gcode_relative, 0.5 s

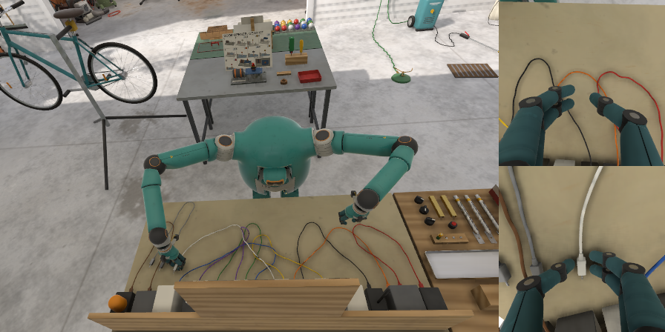R 504 -468 868, 11 2 -99, 24 97 5, 21, tips 0 -19 145, 12 19 147, -12 19 147. L 370 310 994, -22 -5 -97, -1 100 -5, 22, tips 0 20 146, 12 -18 147, -12 -19 146. Base. Camera 974 -5 2038, -67 -9 -74, -2 99 -10

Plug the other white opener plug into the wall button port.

T1 G91 G1 X0.0 Y0.0 Z0.0 A0.0 B0.0 C0.0 S10.2
T1 M100 (thumb) 0.0 5.6 -0.3
T1 M100 (index) 0.0 -7.2 0.0
T1 M100 (middle) 0.0 -7.5 0.1
T2 G91 G1 X0.0 Y0.0 Z0.0 A0.0 B0.0 C0.0 S21.6
